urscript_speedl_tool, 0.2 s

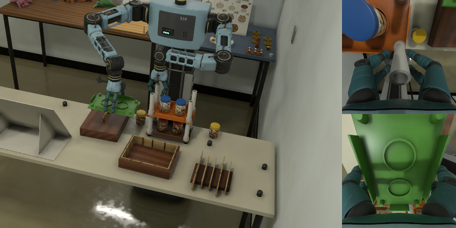R -186 1058 1605, 0 100 -1, 21 1 98, 112, tips 19 -77 124, 19 79 123, -19 79 123, -19 -78 123. L 25 1053 1732, 0 100 -1, -98 0 19, 33, tips 18 25 131, 19 -25 131, -19 -24 131, -19 25 131. Base. Camera 1247, 5 56 82, 100 -9 0

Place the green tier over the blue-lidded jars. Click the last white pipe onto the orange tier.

speedl(in_tool([0.001, 0.003, -0.037, 0.00, 0.00, 0.00]), a=5) # right
rq_move(0) # right
set_thumb([0.000, 0.000, 0.000]) # right
set_index([0.000, 0.000, 0.000]) # right
set_middle([0.000, 0.000, 0.000]) # right
set_ring([0.000, 0.000, 0.000]) # right
speedl(in_tool([0.001, 0.002, -0.205, 0.00, 0.00, 0.00]), a=5) # left
rq_move(179) # left
set_thumb([0.000, 0.000, 0.000]) # left
set_index([0.000, 0.000, 0.000]) # left
set_middle([0.000, 0.000, 0.000]) # left
set_ring([0.000, 0.000, 0.000]) # left
set_base([0.000, 0.000, 0.00])
